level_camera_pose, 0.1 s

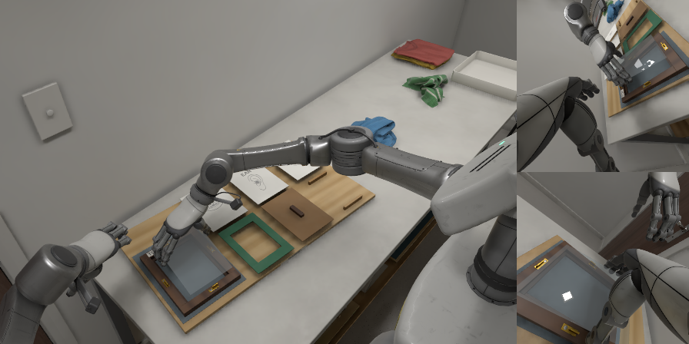R -207 857 703, -10 99 4, -77 -5 -64, 104, tips 8 -17 129, 25 121 131, 7 118 133, -11 121 128. L -366 760 573, -34 89 28, -48 9 -87, 104, tips 7 26 126, 25 -129 125, 7 -129 125, -11 -129 121. Base. Camera 1677, -2 65 76, 100 2 0
R448714426490599504423495436104t500500500i500500500m500500500r500500500 L409690393466589528452509413104t500500500i500500500m500500500r500500500 B500500500

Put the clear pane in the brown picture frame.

R447715425489599503423493436104t500530505i498480506m501490501r500494502 Li500500499r500500501
